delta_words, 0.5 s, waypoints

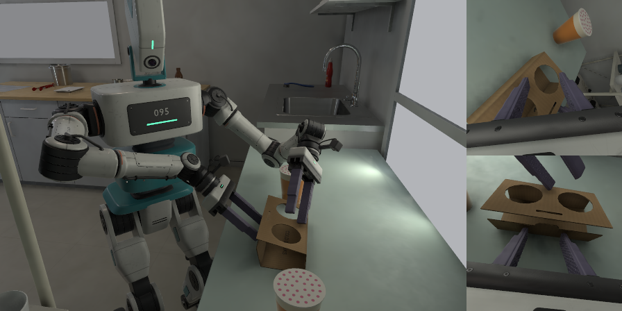R 63 508 738, 75 64 -18, -24 0 -97, 66. L 159 442 700, -27 64 -72, -54 -72 -44, 62. Base. Camera 545, 0 37 93, 100 1 0

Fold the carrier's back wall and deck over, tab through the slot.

R right 5 near 2 L down 5 tipaway 0 open 1
